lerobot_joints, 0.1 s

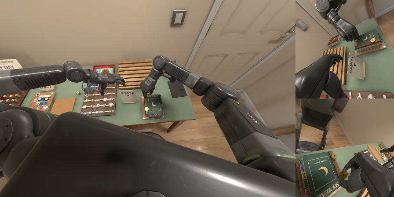R joints 64 -2 -81 62 99 -85 -89, 362 111 110, 0 0 -100, -86 51 0, 9, tips 15 30 124, 15 63 125, 7 45 62, -10 43 56, -22 42 51. L joints 96 94 -122 128 81 -34 -12, 309 315 164, 0 -1 -100, -72 69 -1, 96, tips 15 23 116, 22 -117 117, 4 -117 119, -13 -118 115, -28 -113 96. Torso joints 397. Base. Head 17 62. Camera 53 23 669, 45 13 -88, 29 -96 0
{"right_j1.pos": 63.7, "right_j2.pos": -2.1, "right_j3.pos": -80.7, "right_j4.pos": 61.8, "right_j5.pos": 99.3, "right_j6.pos": -84.8, "right_j7.pos": -89.5, "right_grip.pos": 10, "right_thumb_x.pos": 15.2, "right_thumb_y.pos": 29.6, "right_thumb_z.pos": 123.7, "right_index_x.pos": 15.3, "right_index_y.pos": 62.9, "right_index_z.pos": 124.9, "right_middle_x.pos": 6.6, "right_middle_y.pos": 44.8, "right_middle_z.pos": 62.5, "right_ring_x.pos": -10.1, "right_ring_y.pos": 42.9, "right_ring_z.pos": 55.8, "right_little_x.pos": -22.0, "right_little_y.pos": 41.9, "right_little_z.pos": 51.0, "left_j1.pos": 96.4, "left_j2.pos": 94.1, "left_j3.pos": -121.9, "left_j4.pos": 128.0, "left_j5.pos": 80.9, "left_j6.pos": -33.6, "left_j7.pos": -11.7, "left_grip.pos": 100, "left_thumb_x.pos": 15.2, "left_thumb_y.pos": 23.2, "left_thumb_z.pos": 116.5, "left_index_x.pos": 21.5, "left_index_y.pos": -116.8, "left_index_z.pos": 117.3, "left_middle_x.pos": 4.4, "left_middle_y.pos": -117.2, "left_middle_z.pos": 118.8, "left_ring_x.pos": -12.7, "left_ring_y.pos": -117.6, "left_ring_z.pos": 114.7, "left_little_x.pos": -28.0, "left_little_y.pos": -113.1, "left_little_z.pos": 95.9, "t1.pos": 396.5, "forward.pos": 0.0, "left.pos": 0.0, "turn_left.pos": 0.0, "pan.pos": 16.9, "tilt.pos": 61.9}

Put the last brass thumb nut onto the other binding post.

{"right_j1.pos": 65.6, "right_j2.pos": -7.3, "right_j3.pos": -83.5, "right_j4.pos": 55.7, "right_j5.pos": 101.5, "right_j6.pos": -87.4, "right_j7.pos": -96.7, "right_grip.pos": 0, "right_thumb_x.pos": 15.4, "right_thumb_y.pos": 39.7, "right_thumb_z.pos": 121.4, "right_index_x.pos": 16.6, "right_index_y.pos": 53.1, "right_index_z.pos": 122.2, "right_middle_x.pos": 6.6, "right_middle_y.pos": 44.8, "right_middle_z.pos": 62.4, "right_ring_x.pos": -10.3, "right_ring_y.pos": 42.5, "right_ring_z.pos": 55.8, "right_little_x.pos": -21.3, "right_little_y.pos": 41.1, "right_little_z.pos": 50.9, "left_j1.pos": 96.5, "left_j2.pos": 94.1, "left_j3.pos": -121.8, "left_j4.pos": 128.3, "left_j5.pos": 80.7, "left_j6.pos": -33.8, "left_j7.pos": -11.3, "left_grip.pos": 100, "left_thumb_x.pos": 15.1, "left_thumb_y.pos": 23.3, "left_thumb_z.pos": 116.4, "left_index_x.pos": 21.5, "left_index_y.pos": -116.8, "left_index_z.pos": 117.3, "left_middle_x.pos": 4.4, "left_middle_y.pos": -117.8, "left_middle_z.pos": 118.0, "left_ring_x.pos": -12.6, "left_ring_y.pos": -117.6, "left_ring_z.pos": 114.6, "left_little_x.pos": -28.2, "left_little_y.pos": -114.3, "left_little_z.pos": 94.8, "t1.pos": 395.5, "forward.pos": -0.1, "left.pos": -0.1, "turn_left.pos": 0.0, "pan.pos": 16.9, "tilt.pos": 61.9}
